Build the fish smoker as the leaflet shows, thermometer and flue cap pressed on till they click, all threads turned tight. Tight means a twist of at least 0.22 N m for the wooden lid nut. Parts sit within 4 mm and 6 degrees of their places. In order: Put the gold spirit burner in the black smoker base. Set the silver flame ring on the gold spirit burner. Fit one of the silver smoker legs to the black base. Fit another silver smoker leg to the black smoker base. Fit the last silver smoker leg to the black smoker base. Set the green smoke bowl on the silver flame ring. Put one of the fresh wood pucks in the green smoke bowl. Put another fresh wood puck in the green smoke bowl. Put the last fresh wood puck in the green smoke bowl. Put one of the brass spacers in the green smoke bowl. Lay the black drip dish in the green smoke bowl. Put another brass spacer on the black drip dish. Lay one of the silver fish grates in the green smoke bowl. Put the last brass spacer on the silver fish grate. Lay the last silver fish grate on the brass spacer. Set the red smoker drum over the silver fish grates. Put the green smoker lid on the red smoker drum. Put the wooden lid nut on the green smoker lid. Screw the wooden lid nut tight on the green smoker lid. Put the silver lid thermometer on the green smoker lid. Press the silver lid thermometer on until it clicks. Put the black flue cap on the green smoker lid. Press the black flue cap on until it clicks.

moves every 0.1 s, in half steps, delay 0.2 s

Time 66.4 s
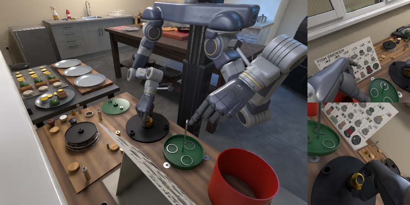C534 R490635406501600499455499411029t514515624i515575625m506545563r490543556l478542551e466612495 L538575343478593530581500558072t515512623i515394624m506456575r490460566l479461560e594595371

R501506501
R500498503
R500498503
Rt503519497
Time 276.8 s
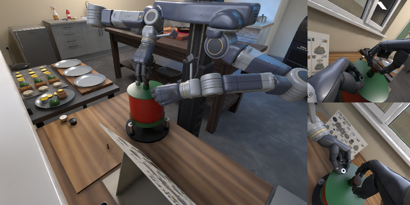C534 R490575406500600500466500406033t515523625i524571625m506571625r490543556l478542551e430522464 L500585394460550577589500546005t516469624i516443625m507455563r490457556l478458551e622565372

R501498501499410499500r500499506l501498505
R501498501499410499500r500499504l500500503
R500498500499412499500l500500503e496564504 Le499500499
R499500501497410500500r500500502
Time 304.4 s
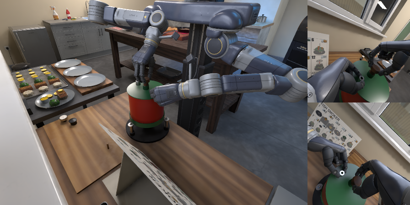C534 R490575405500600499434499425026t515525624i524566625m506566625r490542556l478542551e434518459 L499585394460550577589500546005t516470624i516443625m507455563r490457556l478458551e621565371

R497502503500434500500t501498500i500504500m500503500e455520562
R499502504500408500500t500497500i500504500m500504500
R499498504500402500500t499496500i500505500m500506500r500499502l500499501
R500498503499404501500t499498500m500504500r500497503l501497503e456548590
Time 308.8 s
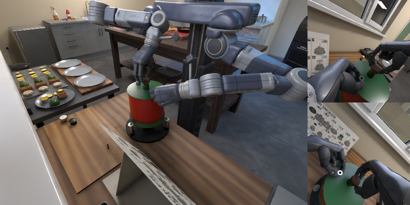C534 R489575406499600500434499425023t509527623i524568625m506563625r490543556l478542551e435518457 L499585393460550577589500546005t516470624i516443625m507455563r490457556l478458551e621564371

R500500503501406499500t503497500i500505500m500505500e443548592
R500500503500402500500t503496500m500506500r500499502l500499502e453552593
R500500503500404500500m500505500r500498506l500499503e464552582
R500498503499410499500t502498500r500499505l501497504
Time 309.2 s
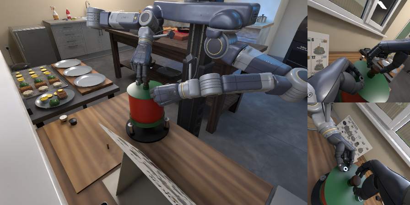C534 R489576405499600501483501402033t512522624i524573626m506569625r490543556l478541551e427525469 L499585394460550577589500546005t516470624i516444625m507455563r490457556l478458551e621565371

R501498501500412497500r500499503l501499505
R501500501501412499500r500500502
R500498500499418499500r500500502l500500503e502552486
R500500503499448499500r500500502
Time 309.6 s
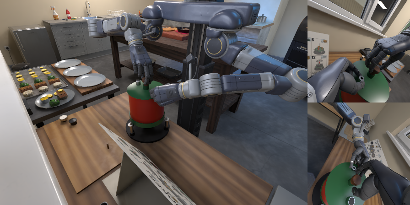C534 R489576405499600501550501413038t514520624i524574626m506573625r490541562l479539557e422538481 L499585394460550577589500546005t516470624i516443625m507455563r490457556l478458551e621564371

R500498503r500500502l500500502
Rr500500502
R500500503
Rr500499501
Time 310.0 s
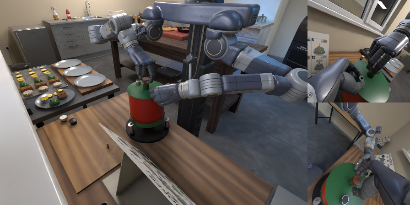C534 R489575405500600500574500433038t515520624i524574626m506573625r490541564l479539559e422545479 L499585394460550577589500546005t516470624i516443625m507455563r490457556l478458551e621565371

hold
hold
R499502501
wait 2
R500498503
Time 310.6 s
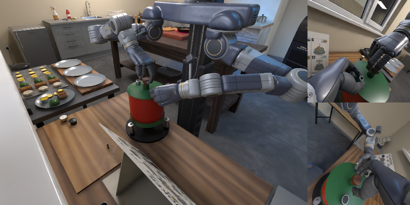C534 R489576405500600500574500432038t515520624i524574626m506573625r490540566l479539560e422545479 L499585394460550577589500546005t516470624i516443625m507455563r490457556l478458551e621565371

hold
R502502504500494500500t501503500i500497500m500499500
R504506504500486500500t501514498i499492499m500494499r500501498l500500498
R506504503500486500500t501506499i499496499m500498499r499500500l500500499
R503502503t500497501i500501500m500500501r500500501l501500500
Rt500495501i500503500m500502501
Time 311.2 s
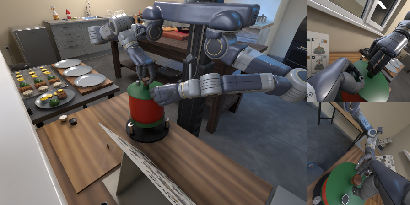C534 R490576405500600500577500436031t515524624i524570626m506571625r490540565l479539559e422546479 L499585394460550577589500546005t516470624i516443625m507455563r490457556l478458551e621565371

Rl500500501
Rt500505500i500493500m500492500
Ri500489500m500490500
Rt500506500i500495500m500495500
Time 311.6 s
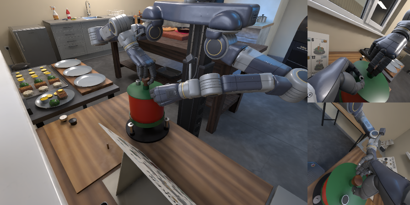C534 R490577406500600500579500439035t515521625i523572625m506572625r490540566l479539559e423547478 L499585394460550577589500546005t516470624i516443625m507455563r490457556l478458551e621565371

Rt500507498m500497498
Rt502520494i499492497m500492496r500500497l501500498
Rt503531488i498485495m499485493
R500498503500508500500t503533487i498483494m499483493r500500497l501500497
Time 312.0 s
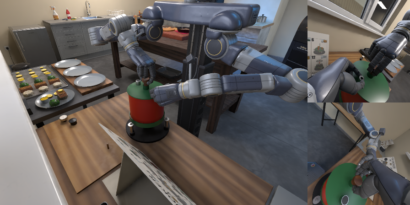C534 R490577405500600500579500439028t515525625i524568626m506568626r490540566l478539560e423547478 L499585394460550577589500546005t516470624i516443625m507455563r490457556l478458551e621565371

R500498503500522500500t503533487r500500497e496486513
R500498503500530500500m500483493l500500497
R500498500499532501500m500482493r500500497
R500498500499534501500t507532488r500500497l500500498e496476510
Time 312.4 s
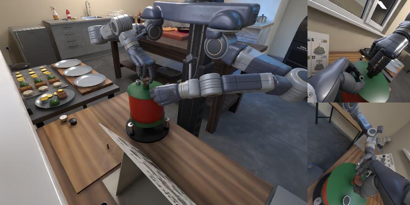C534 R490577406500600500572500430025t513527624i525566625m506567625r491540562l479539556e422546479 L499585394460550577589500546005t516470624i516443626m507455563r490457556l478458551e621565371

R499498501499534499500t508533487l500501498
R499498501499534499500m498482492r499501497l500501498e500468508
R500498500500534500500
R500498500500534500500t509533487l500501498
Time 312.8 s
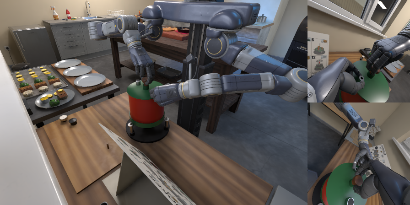C534 R490577406500600500552500415025t512527624i525566625m507568626r491540559l479540553e422541482 L499585394460550577589500546005t516470624i516443626m507455563r490457556l478458551e621564371

R499498501500534500500
R497498500500534500500t512533487i496485495r500502499l500501499
R500498500500534500500
R500498500500528500500
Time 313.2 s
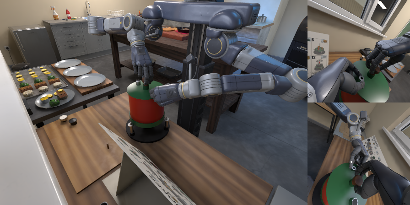C534 R490577406500600500529500404024t510527624i526565625m506567625r490541557l478541551e422535481 L499585394460550577589500546005t516470624i516443626m507455563r490457556l478458551e621565371

Rt514534486
hold
hold
R500500500500500500500t507518495i498492498m500492497
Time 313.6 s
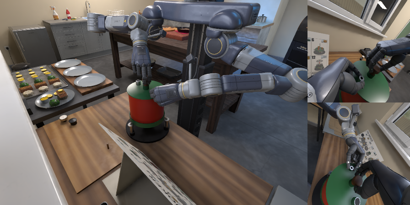C534 R490577405500600500515500401024t511527624i525565625m505566625r490542556l478542551e423531479 L499585394460550577589500546005t516470624i516443626m507455563r490457556l478458551e621565371

R500500500501496501500t499500500i500499500m500500501
R500500503501494501500t499499500i500501500m500502500
R500500503500494500500t499498500i500503500m500503500
R500500503500494500500t500498500i500504500m500504500
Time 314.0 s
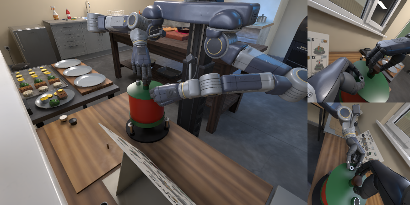C534 R490576405500600500517500401027t511524624i525566625m505567625r490542556l478542551e423531479 L499585394460550577589500546005t516470624i516443626m507455563r490457556l478458551e621564371

Rt501496500i500505500m500505500r500499502l500499501
R500500503500500500500t503497500i499503500m500502500r500497503l500500503 Lt500484495i502513495
Rt504507500i499495500m501495500r500498509l501498508
Rt503507500i499490500m501489500r500499508l501498507
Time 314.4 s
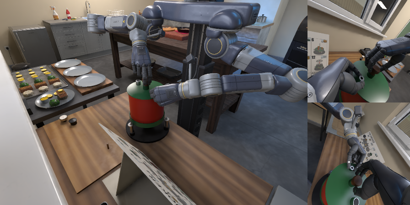C534 R490577405499600500520500402035t511521624i525571625m505572625r490542557l478541552e423532480 L499585394460550577589500546005t516470624i516443626m507455563r490457556l478458551e621565371

Rt502506500i500495500m501495500
Rt502507499i499498499m500498499
Rt503520494i498492497m499493496r500501498l500500498
Rt504532489i498486496m499487494r500500497l501500497
R501500501500502500500t504534487i498483495m499484493r500500497
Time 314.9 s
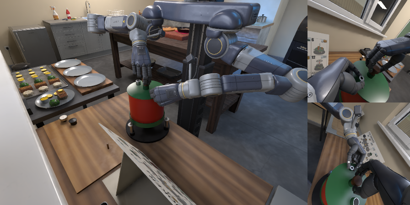C534 R490577405499600500520500402028t514524625i524567625m506567626r490540566l479539559e423532480 L499585394460550577589500546005t516470624i516443625m507455563r490457556l478458551e621565371

R501498501500514500500r500500497l501501497e504482493
R500498500500526500500t505534487r500500497
R500498500499530501500r500500497l500500498
R500498500499532501500r500500497l500500498
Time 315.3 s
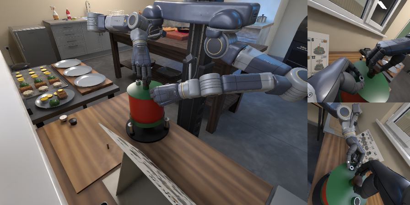C534 R490577405500600501513501401025t512526624i525566625m505566625r490540562l479540555e423530479 L499585394460550577589500546005t516469624i516443625m507455563r490457556l478458551e621564371

R500498500500532500500
R499498501500532500500t511534487r500501498l500501498e516472474
R497498500500534500500
R499498501500532500500t515534487m500484493r500501498
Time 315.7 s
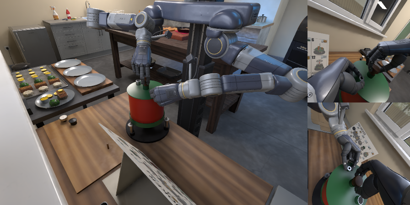C534 R490577405500600500489500401024t507526624i525564625m506566625r490540558l479540553e425526474 L499585394460550577589500546005t516469624i516443626m507455563r490457556l478458551e621564371

R499498501500520500500
Rt516534487i496485495m500485494r499501499l500501499
hold
Rt515535486r500502499
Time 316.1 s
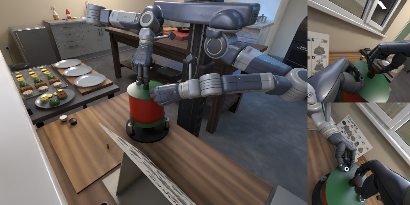C534 R490577405500600500472500404023t508526624i525565625m506565624r490541557l479541552e428521469 L499585394460550577589500546005t516469624i516443626m507455563r490457556l478458551e621565371

R501500501t512527491i497488496m499489496
R504500501500496500500t504509498i499496499m500496499r500499500
R506500500500490500500t500499500i500501500m500501500
R506500500499490499500t500498500i500502500m500502500
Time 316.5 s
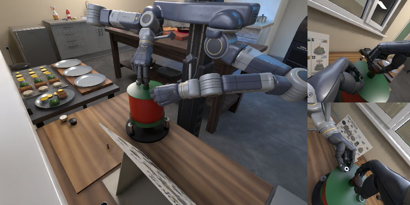C534 R490577405500600500472500404024t509526624i525565625m506565625r490543556l478542551e428521469 L499585394460550577589500546005t516469624i516443626m507455563r490457556l478458551e621565371

R504500501499492499500t500498500i500503500m500504500
R503500503500494500500t501498500i500504500m500504500
Rt505497500i500504500m500505500r500499502l500500503
Rt507498500m500502500r500499506l500499504
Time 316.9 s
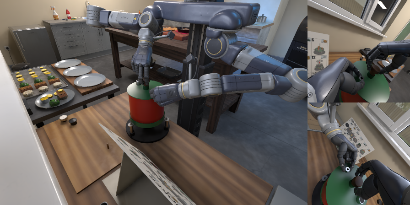C534 R490577405500600500478500402031t507522624i525568625m506568625r490541556l478542551e427523470 L499585394460550577589500546005t516469624i516443626m507455563r490457556l478458551e621565371

Rt506507500i499495500m500496500r500499509l501497508
Rt503512500i499495500m500490500l501498506
Rt501508500i499495500m500496500
Rt501499500i500495500m500501500
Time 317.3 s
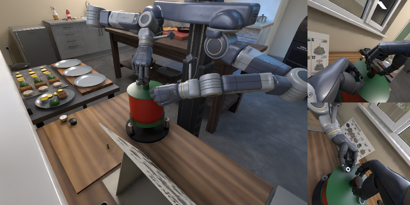C534 R491577405500600500479500402031t514522624i524568625m506569625r490540564l479539558e427523470 L499585394460550577589500546005t516469624i516443626m507455563r490457556l478458551e621565371

Rt501509498i500497499m500496498
Rt502522494i499492497m500489496r500501498l500500498
Rt503528491i498490496m500487495r500500497
Rm500488496r500500497l501500497
R500500503500502500500r500500497
R499498501500514500500t503529490i498488496m499487495r500500497l501501498
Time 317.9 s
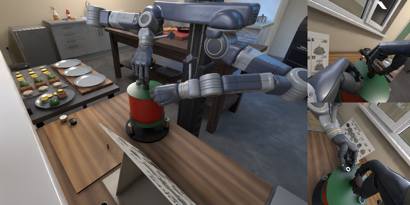C534 R491577405500600500479500402026t514524624i524564625m506567625r490540564l479539558e427523470 L499585394460550577589500546005t516469624i516443626m507455563r490457556l478458551e621565371

R500498500500526500500t503527491i498489497r500500497l500500498
R500500500500530500500t504529491i498488497m499486495r500500497l500500498e523476470
R499500501500532500500t506532489i498487496m499484494l500500498
R499500501500534500500t508535486i498487495m499483493r500501498l500501498
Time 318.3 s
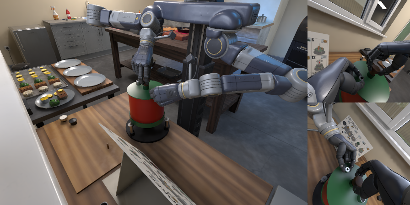C534 R491577405500600500469500405025t513525624i524564625m506567625r490540560l479540555e429521467 L499585394460550577589500546005t516469624i516443626m507455563r490457556l478458551e621565371

R496500502500534500500t510535486m499482492r500501498l500501498
R496500502500532500500
R497498503501530501500t513535487r500501499l500501499
R497498503501520501500
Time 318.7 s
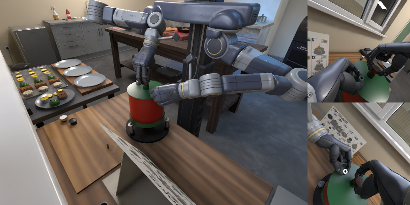C534 R491577405500600500447500415024t508526624i525562624m507567625r490541558l479540552e434518460 L499585394460550577589500546005t516469624i516443626m507455563r490457556l478458551e621565371

Rt516535487m498481492r499501499l500501499
hold
Rt517535486r500501499
hold
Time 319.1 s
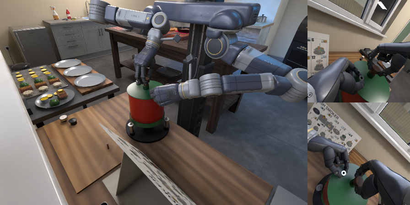C534 R491577405500600500436500423023t507526624i525562624m507568625r490542557l478542551e437516456 L499585394460550577589500546005t516469624i516443626m507455563r490457556l478458551e621565371

R500500503 L502502504
R503500506t516535486i496487496 L503502506
R504500507 L507502507
R504500507 L507502507
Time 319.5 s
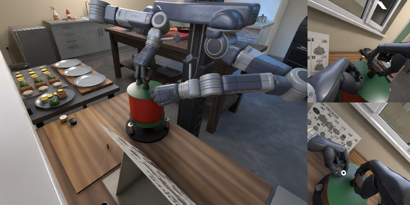C534 R491577405500600500436500423024t510526624i525563624m506568625r490542556l478542551e437516456 L499585394460550577589500546005t516469624i516442626m507455563r490457556l478458551e621565371

R504500507 L504502507
hold
L503502506
hold
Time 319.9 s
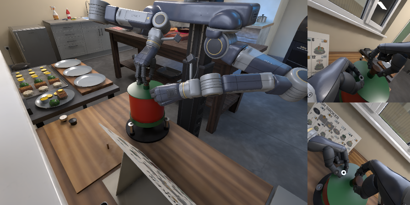C534 R491577405500600500436500423024t513526624i524564625m506568625r490542556l478542551e437516456 L500585394460550577589500546004t516468624i516442626m507455563r490457556l478458551e622565372

L500498503500500500500
hold
hold
hold
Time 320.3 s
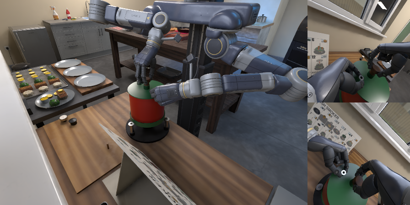C534 R491576405500600500436500423024t514526624i524564625m506568625r490542556l478542551e437516456 L500585394460550577589500546005t515468624i516442626m507455563r490457556l478458551e622565372

Rt510529489i498486495m500483493 Lt501488497i502513496
Rt504513497i499494498m500493497 Lt501495499i501506498
Rt499500500i499500500m500499500 Lt500501500i500499500
Ri499500500m500499500 Lt500502500i500498500
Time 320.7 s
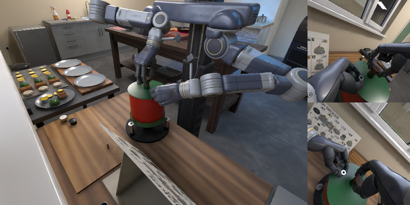C534 R491576405499600500436500423024t515526624i524564625m506568625r490542556l478542551e437516456 L500585394460550577589500546005t515468624i516441626m507455563r490457556l478458551e622565372

Rt500501500 Lt500503500i500498500
Rt502508499i500497499m501496498r500498510l501497509 Li500498500
Rt503520495i499491497m500491496r500498508l501498507 Lt500502500
Rt504530489i498485495m500485494r500500503l501499503
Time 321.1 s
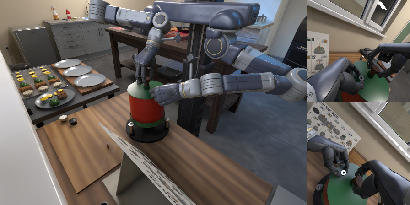C534 R491577405500600500436500423028t514525624i524566626m506570626r490542556l478542551e437516456 L500585394460550577589500546008t515470624i516439626m507455563r490457556l478458551e622565372

Rt504534486i497482494m499482493r500500497l501500498 Lt500501500i499496499m500501503r500501502l500501502
Rt504533487r500500497l501500498 Lt500502500i499495499m500501504r500503504l500501503
Rr500500497l500500498 Lt500501501m500501507r500502506l501502506
Rt504531488i497484494l500500498 Li500498500m499500504l500501504
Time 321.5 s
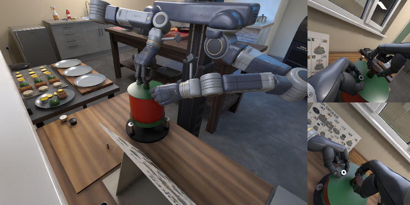C534 R492577405500600500436500423024t514528624i524566625m506570625r490541562l479539556e437516456 L500585394460550577589500546011t515472624i515437626m507455564r490458557l478458551e622565372

Rt504528490i498486496m501485495r500501497l500500498 L500500503t500503500i500497500m499499504l500500503
Rt504524491i498487496m501487495l500501498 L503500503m500500502r500500502l500500502
Rt503523493i498488497m501487496r499501498l500501498 L504500501t500504500m500500502r500500502
Rt503521494i498489497m500488496 L510486490t499503500m500500502r500500502
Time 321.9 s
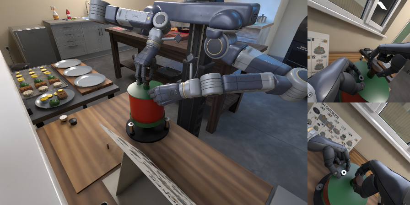C534 R492577405500600500436500423024t514528624i524565625m505569625r491541558l479539554e437516455 L500585394460550577589500546014t515473625i515432625m506456570r490460562l478460557e622565372

Rt502520494r499501499l500501499 L518470473497500500500m500500502r500500502l501500501
Rt502518495i498490497m500490497 L529464458494500497500t499500500
Rt502515496i499492498m500491497 L538460448490500493500t500498500i500501500m500501502l501501501e521468509
Rt501507499i499497499m500496499 L548464438480498489500t501495499i501504499m500501501e523452511
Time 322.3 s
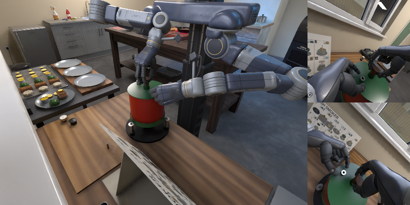C534 R492577405500600500436500423025t514527624i524566625m506570625r490542557l478541552e437516456 L502582391460550577589500546019t515477624i515430625m506456572r490460565l478460558e623564374

Rt500499500i500501500m500501500r500499500l500499500 L555470434473498485500t500498500i500501500m500500501e522450512
Rt500498500i500502500m500502500 L559478432471498484500t500498500i500502500e523452516
Rt500500499i500501500m500501500 L561486431471496484500t500501501i499499501e519454518
Rt500499500i500501500m500501500 L561492431470496482500t500499500i500501500
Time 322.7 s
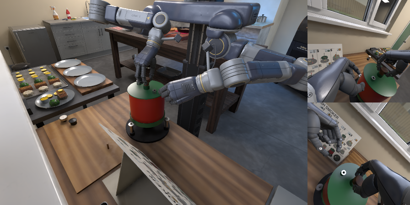C534 R492577405500600500436500423027t514526625i524567625m506570626r490542556l478541551e437516455 L512575376464564568588500547014t515474624i516432625m506457574r490460566l479461559e628555377

Rt500497500i500503500m500502500 L561498431470498482500t501493499i501507499m500500498r500500499l500500499
Rt501493500i500507500m500507499r500500503l500500503 L559502429470498482500t500498500i500502500m499500500r500500501l500499500e510476512
R500496503t501497500i500503500m500503500r500499504l501499503 L558504431470498482500t500495499i500505499m500500499r500500499l500500499e506470511
R500484503t501494500i499506500m501505500 L548504444476498485500t500501500i499500500m500500501r500500501l500500501e506476508
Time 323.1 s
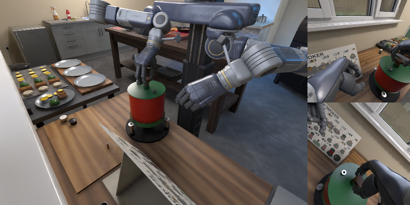C534 R492577405500600500436500423031t514525624i524569625m506573626r490541556l478540551e437516456 L526574359471582550587500550012t515472624i516434625m506456574r490460566l479461559e632547381

R500472503t500497500i499503500m501500500r500499505l501499504 L536504460483498489500t500495499i500505499m500500499r500500499l500500499
R486458506t500495500i500505500m500501500 L521502478490498493500t500502501i500498501m500500501r500500501l500500501
R468444508i500502500r500500504l500500503e474508530
R438454510t500497500i500502500m500501500e456526552
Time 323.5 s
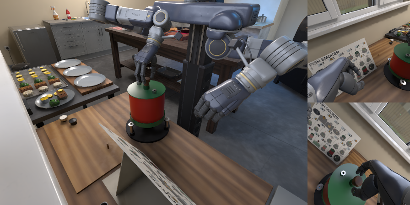C534 R492574405500600500436500423044t515518624i524576626m506578626r490540561l478539555e437516456 L537575345480592534586500551007t515469624i515437625m506457573r490460566l479461559e634543383

R411474512r500500502l501500502e448526580
R398496514i500501500m500501500e451530595
R398514514500498500500i500501500e458540596
R406532512e465546591
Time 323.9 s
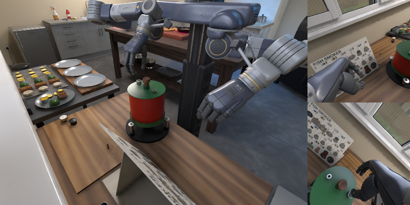C534 R479564407500600500436500423049t515515624i524578626m506579625r490540565l478539559e429519469 L538575344481593532586500552010t515471624i516435626m506457574r490460566l478461560e634542383

R410544511t500499500i500501500m500501500
R413552511499500501500
R414558509
R414560509499498501500e497546564
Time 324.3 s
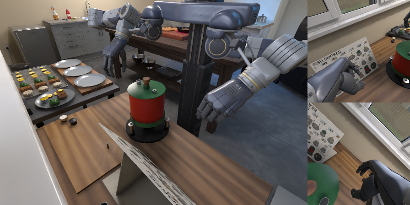C534 R457571409500600501437501423050t515514624i524579626m506579625r490540566l479539560e422529489 L538575344481593532586500552010t515471625i516435626m506457574r490460566l478461560e634542383

R415558511e501540559
R417558509e503540552
R417558509t500499500i500501500e505542547
R417558509e507540539
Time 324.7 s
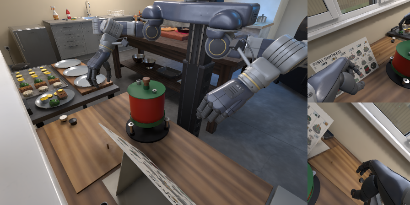C534 R438584411500600500437500422051t515514624i524580626m506580625r490540566l479539560e421539504 L538575344481593532586500552010t515471625i516435626m506457574r490460566l478461560e634542383

R417558509500498500500m500501500e508536530
R417560509e508534521
R415558511e507534515
R417558509e506530508
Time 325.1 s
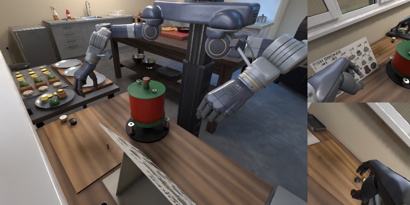C534 R419597413500600500438500421052t515513624i524580626m506580625r490540566l479539560e423548512 L538575344481593532586500552010t515471625i516435626m506457574r490460566l478461560e634542383

R415558508t500499500i500501500e504528501
R415558508e504530496
R417558509499498501500e503526489
R417558509
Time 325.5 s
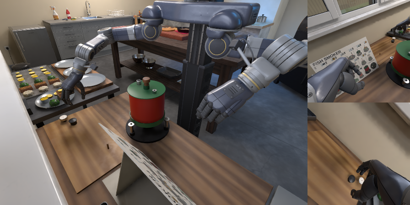C534 R400611414501600500438501421053t515513624i524581626m506581625r490540566l479539560e424555514 L538575344481593532586500552010t515471625i516435626m506457574r490460566l478461560e634542383

R418556508m500501500
R432546507
R451534505
R475518503
